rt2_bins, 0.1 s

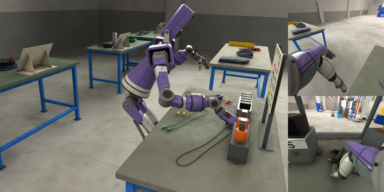R 570 -380 -3, 30 39 -87, 79 -61 0, 7, tips 18 31 106, 18 63 108, 6 43 74, -10 40 66. L 438 412 179, 36 -36 -86, -71 -70 0, 96, tips 15 12 123, 21 -106 124, 4 -106 125, -13 -107 122. Base. Camera 175 -1906 739, -11 93 -35, 99 13 3

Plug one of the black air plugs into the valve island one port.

0 128 128 128 128 128 128 246 128 128 128 128 127 128 128 128 128 128 128 128 128 128 128 128 128 128 0 128 128 128 128 128 128 128 128 128 128 128 128 128 128 128
